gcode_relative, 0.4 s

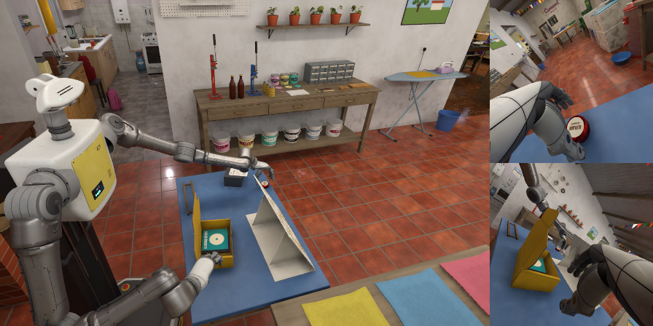R 527 -186 942, 21 46 -86, 36 78 50, 54, tips 13 16 134, 25 86 136, 7 86 135, -12 87 131. L 794 525 833, 9 -3 -99, -90 -42 -7, 84, tips 10 -1 134, 25 -102 136, 6 -101 135, -11 -102 131. Base. Camera 646 -816 1821, 2 84 -54, 100 -2 0

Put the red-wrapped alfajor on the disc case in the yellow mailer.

T1 G91 G1 X0.0 Y0.0 Z0.0 A0.0 B0.0 C0.0 S54.1
T2 G91 G1 X4.5 Y4.7 Z-21.9 A0.0 B0.0 C0.0 S84.1
